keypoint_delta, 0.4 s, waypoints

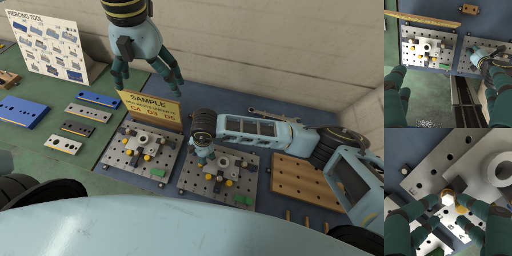R 33 571 205, 0 100 0, 54 0 -84, 25, tips 18 -21 131, 19 20 131, -19 20 131, -19 -20 131. L -95 257 261, 0 100 0, 99 0 -15, 112, tips 19 66 131, 19 -66 131, -19 -66 131, -19 66 131. Base. Camera 653, 0 87 49, 100 0 0

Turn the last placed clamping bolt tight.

R515500492475500462525500537t500500500i500501500m500500500r500500500 L500500500500500500500500500 B500500500
